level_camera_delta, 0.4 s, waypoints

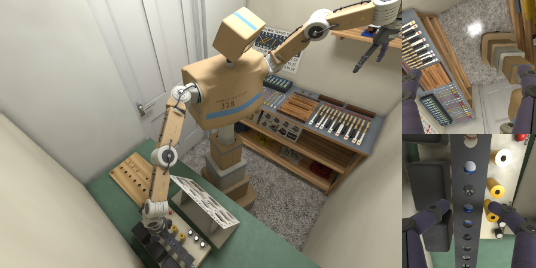R -264 1038 277, 1 100 0, 67 -1 74, 52, tips 0 -34 146, 0 34 146. L 667 458 756, 0 100 0, -88 0 -47, 126, tips 0 75 146, 0 -74 147. Base. Camera 1227, -5 74 67, 100 7 0

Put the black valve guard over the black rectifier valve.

R516447519501500500526t500483500i500517500 L500500500 B500500500
